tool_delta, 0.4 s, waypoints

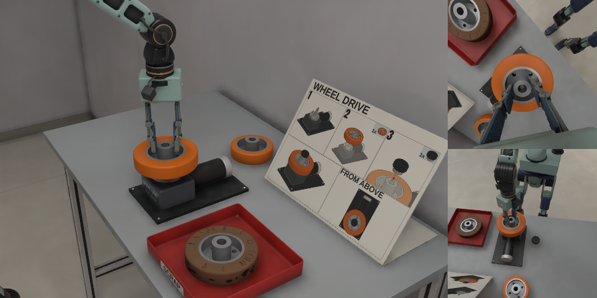R -141 613 1111, 1 100 0, -100 1 -5, 41. Base. Camera 779, 0 49 87, 100 0 0

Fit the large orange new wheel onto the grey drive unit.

R500501507500500500489
